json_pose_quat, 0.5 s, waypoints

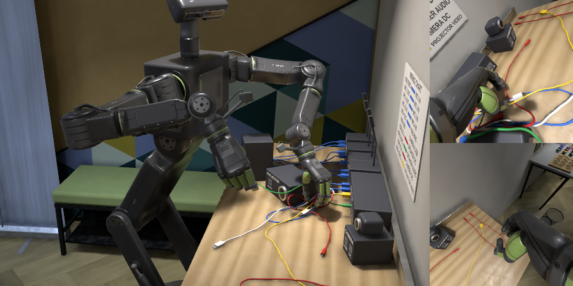R 424 -393 289, 28 47 -84, 60 -77 -22, 8, tips 18 31 106, 18 64 108, 6 44 74, -10 40 66, -21 39 60. L 452 42 54, -2 -10 -99, -93 37 -2, 28, tips 15 -25 125, 23 -68 126, 7 -69 125, -10 -40 66, -22 -39 60. Base. Camera 846 -1393 794, -44 83 -35, 89 46 0
{"right": {"position": [0.424, -0.393, 0.289], "rotation": [0.188, -0.916, -0.283, -0.213], "gripper": 0.008, "thumb": [0.018, 0.031, 0.106], "index": [0.018, 0.064, 0.108], "middle": [0.006, 0.044, 0.074], "ring": [-0.010, 0.040, 0.066], "little": [-0.021, 0.039, 0.060]}, "left": {"position": [0.452, 0.042, 0.054], "rotation": [0.037, 0.561, -0.826, 0.038], "gripper": 0.028, "thumb": [0.015, -0.025, 0.125], "index": [0.023, -0.068, 0.126], "middle": [0.007, -0.069, 0.125], "ring": [-0.010, -0.040, 0.066], "little": [-0.022, -0.039, 0.060]}, "base": [0.000, 0.000, 0.000]}

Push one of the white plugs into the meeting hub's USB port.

{"right": {"position": [0.424, -0.392, 0.289], "index": [0.018, 0.063, 0.108], "little": [-0.021, 0.039, 0.059]}, "left": {"position": [0.443, 0.029, 0.047], "rotation": [0.037, 0.554, -0.831, 0.038], "gripper": 0.029, "index": [0.023, -0.069, 0.126], "little": [-0.021, -0.038, 0.059]}}
